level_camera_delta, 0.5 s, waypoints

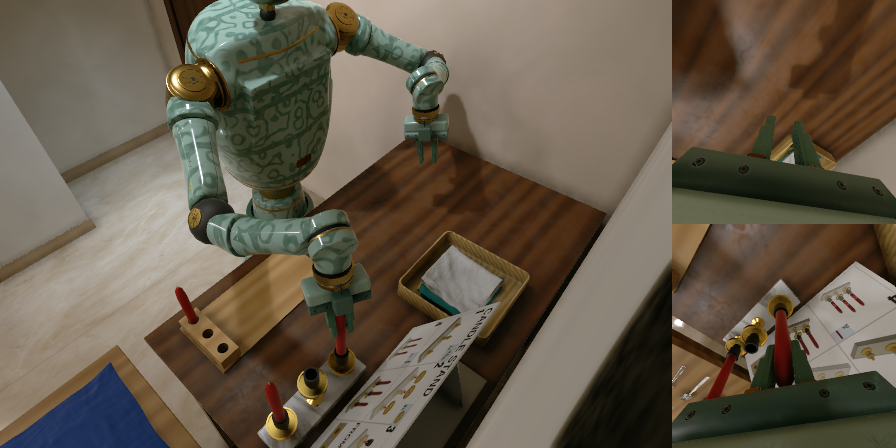R -7 693 404, 7 98 -19, 95 -1 31, 20. L 238 718 942, 15 98 -13, 95 -18 -25, 24. Base. Camera 897, -2 72 69, 100 2 0

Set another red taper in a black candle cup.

R500508500500500500494
